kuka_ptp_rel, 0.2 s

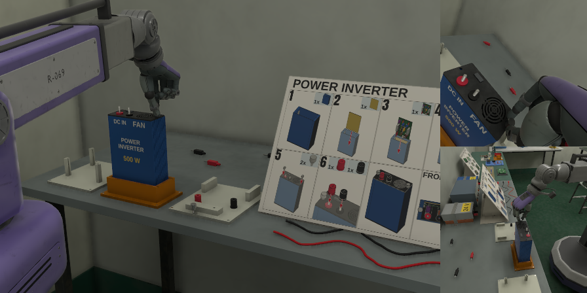R joints 7 94 105 1 -57 -1, 742 -63 210, 0 0 -100, 100 -10 0, 0, tips 10 40 121, 18 61 122, 6 36 80, -8 30 75, -17 32 64. Torso joints 628. Base. Camera -546 -453 535, 94 18 -29, 18 -98 -2

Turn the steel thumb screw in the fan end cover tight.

SET_thumb({thumb_x 0.9, thumb_y 1.2, thumb_z -0.8})
